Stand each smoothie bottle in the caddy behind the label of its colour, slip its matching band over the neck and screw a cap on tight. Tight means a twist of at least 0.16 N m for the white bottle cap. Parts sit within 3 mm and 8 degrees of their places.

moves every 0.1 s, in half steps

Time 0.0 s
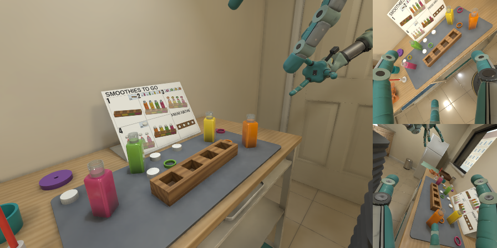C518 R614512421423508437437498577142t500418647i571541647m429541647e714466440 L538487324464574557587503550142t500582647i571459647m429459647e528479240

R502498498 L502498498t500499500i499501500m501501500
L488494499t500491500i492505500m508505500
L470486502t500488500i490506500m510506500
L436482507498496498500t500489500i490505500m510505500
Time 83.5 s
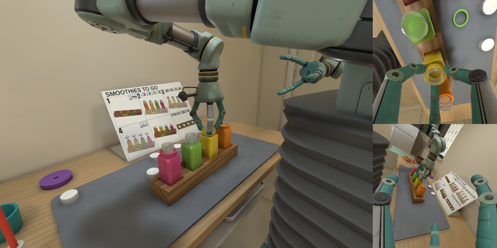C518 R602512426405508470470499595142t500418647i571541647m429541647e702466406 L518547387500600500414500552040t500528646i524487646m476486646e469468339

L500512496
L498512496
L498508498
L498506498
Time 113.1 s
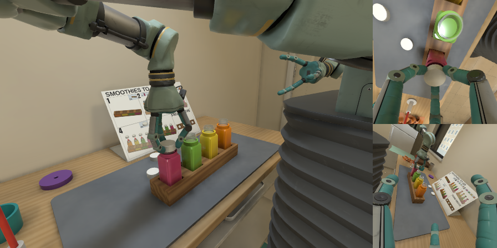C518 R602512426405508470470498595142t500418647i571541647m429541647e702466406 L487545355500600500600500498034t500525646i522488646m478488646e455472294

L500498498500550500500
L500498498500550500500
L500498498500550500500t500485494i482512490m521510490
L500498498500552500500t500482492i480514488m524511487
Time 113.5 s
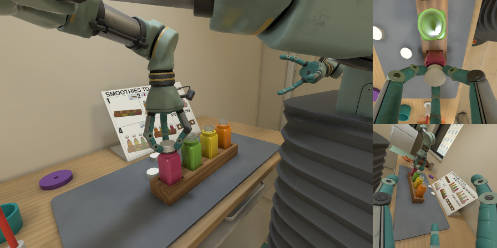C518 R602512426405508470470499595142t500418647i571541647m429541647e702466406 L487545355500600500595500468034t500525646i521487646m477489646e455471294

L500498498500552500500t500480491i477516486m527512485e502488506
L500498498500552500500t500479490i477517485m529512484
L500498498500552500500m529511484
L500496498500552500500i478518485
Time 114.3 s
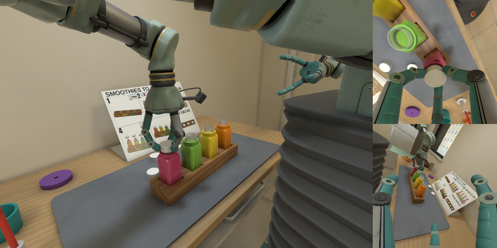C518 R602512426405508470470499595142t500418647i571541647m429541647e702466406 L488545355500600499562499421034t500525645i516483645m474494645e455468295

L498496498502552500500i485526486m535502483
L498496498500536500500i485529485m533500485
L500496500500520500500t499479490i485531485m532497486
L502496500t499479490i485534484m532494486
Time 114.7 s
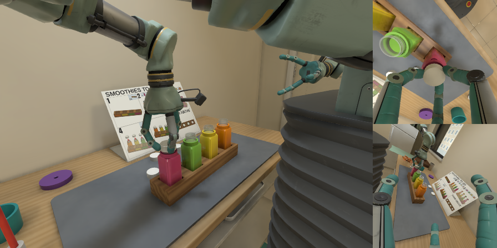C518 R601512426405508470470498595142t500418647i571541647m429541647e702466406 L487546354500600500543499410033t500525645i517480645m477497644e455468294

hold
Lt499479490i486536484m532492487
Lt499484493i488529488m526495490
L502494500t500494498i494509497m507500498
Lt500501500i500499500m499500500
L502494500500502502500t500502500i502499500m499498500
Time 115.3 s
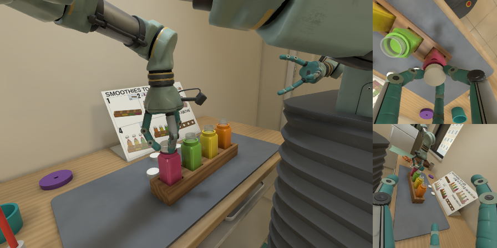C518 R602512426405508470470499595142t500418647i571541647m429541647e702466406 L487545354500600500542500409037t500527646i517478645m475498645e456468294

L502494498500492502500t500503500i504499500m499497500
L502496498500472500500t500503500i505499500m498496500
L502496498500450500500t500506500i508501501m494492501
L500498496500424500500i508503501m495488501e500506504
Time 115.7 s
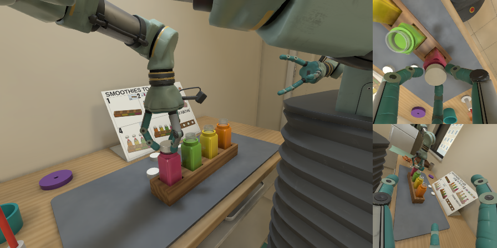C518 R602512426405508470470499595142t500418647i571541647m429541647e702466406 L487545355500600500559500419047t500532646i523479646m471492645e455468294

L500498498500406500500i507504501m498490501
L500498496500396500500t500501501i504503501
L500498498502392500500m501498501
L500498498502392500500
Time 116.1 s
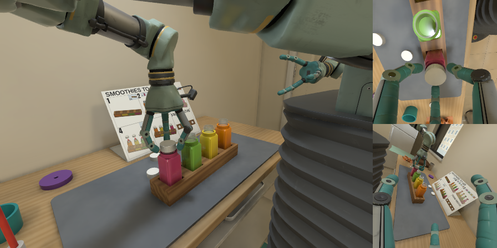C518 R602512426405508470470499595142t500418647i571541647m429541647e702466406 L487545355500600500595500470052t500534647i529482647m470484646e455470294

L500498498500392500500m501499500e498508502
L500498498500392500500
L500498498500394500500
L502498498500400500500
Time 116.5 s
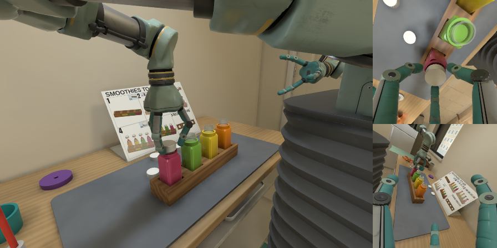C518 R602512426405508470470498595142t500418647i571541647m429541647e702466406 L487545355500600500594500534052t500534647i529482647m471483646e455472294

L500498496500410500500
L500498498500432500500
L500498498500454500500t500495500i497503500m503502500
L502500498500476500500t500487500i490507500m510506500
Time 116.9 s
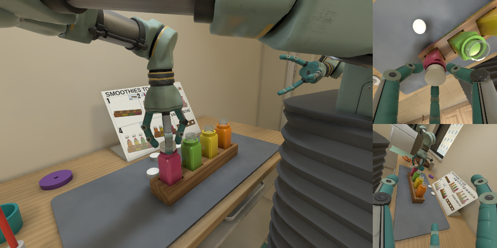C518 R602512426405508470470499595142t500418647i571541647m429541647e702466406 L487545355500600500575500567050t500533647i528483647m471483646e455474293

Lt500487500i490507500
L500500498t500494500i495503500m509505500
L500500498t500494497i494503497m506503497
Lt500485493i483510491m517510491
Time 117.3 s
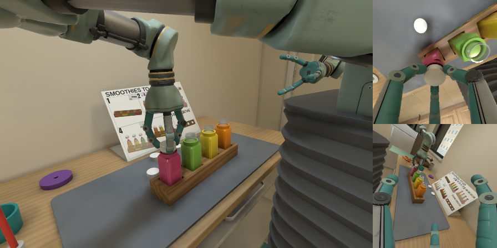C518 R602512426405508470470498595142t500418647i571541647m429541647e702466406 L487545355500600500571500570037t500526647i523487647m476486647e454474293

Lt500477488i473516484m527516484
Lt500475487i471517482m529518482
L500498498500504500500m529517482
L500498496500518500500t500476488
L500498496502534500500
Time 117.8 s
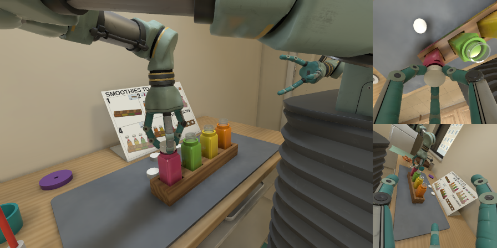C518 R602512426405508470470499595142t500418647i571541647m429541647e702466407 L487545355500600499573500568035t500524646i521487646m476487646e454474294

L500498496502548500500e504486504
L500498496500552500500i474518483m531514482
L500498496500554502500
L500498496500550500500i477522484m534510483
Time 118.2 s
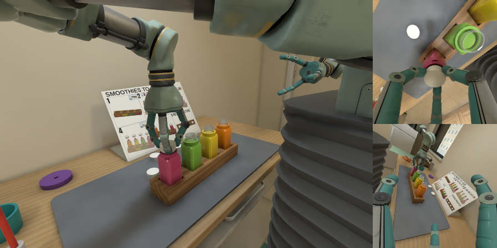C518 R602512426405508470470499595142t500418647i571541647m429541647e702466406 L487545355500600500590500544035t500524646i517483646m474491646e455472294

L500498496500542500500i479524484m535509482
L500498496500530500500i481526484m536507482
L500498496500524502500i482528484m537505482
L500498498500492500500i483529484m538503482
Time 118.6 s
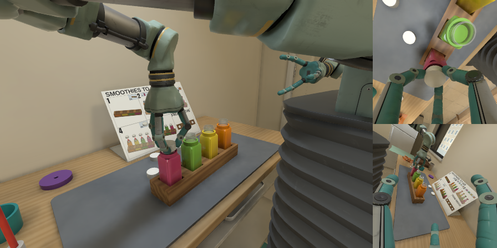C518 R602512426405508470470499595142t500418647i571541647m429541647e702466406 L488545355500600500596500527034t500524646i515481645m473494646e455472294

Li484531484m538501482
hold
Lt499476489i483531483m537501482
hold
L500496498t500488495i487514492m520501493
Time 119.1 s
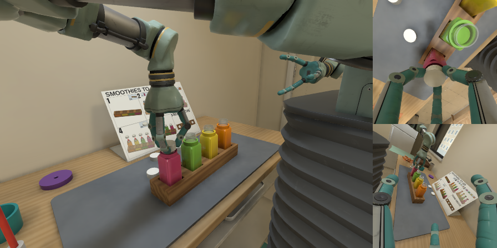C518 R602512426405508470470498595142t500418647i571541647m429541647e702466406 L488545355500600500594500533034t500524646i518483646m475492646e455472294

L500492498t500500499i499500500m500501500
Lt500501500i501500500m499499500
L500492496t500502500i503500500m498498500
Lt500503500i504499500m498497500
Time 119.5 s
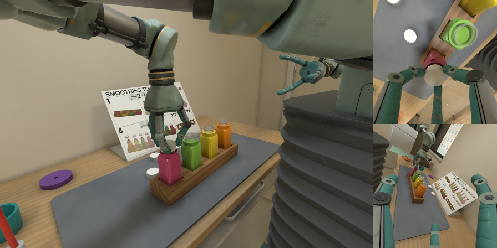C518 R602512426405508470470499595142t500418647i571541647m429541647e702466406 L487545355500600500595500532040t500527647i520481646m472492646e455472294

Lt500508500i509498500m495494500
Lt500511499i511499500m495492500
L500498498t500508500i509500500m497493500
Lt500503500i505501500m499495500
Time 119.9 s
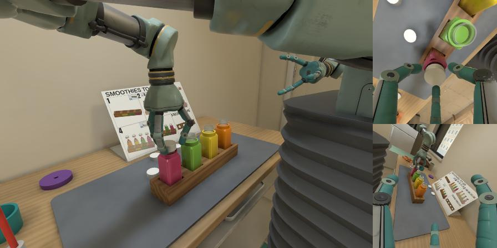C518 R602512426405508470470498595142t500418647i571541647m429541647e702466406 L487544355500600500595500532057t500537646i530480646m468484646e455472294

L500486498i503501500
L500466498
L495452510506496502500
L488454529516490507500
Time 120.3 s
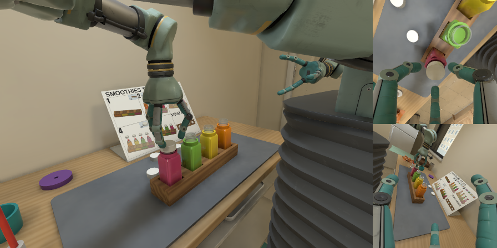C518 R602512426405508470470499595142t500418647i571541647m429541647e702466406 L487539356500600502594500533058t500537647i532481646m468482646e455470293

L479466549530478510500
L475482561545466512500
L468494570558446509500
L464502580564426499500
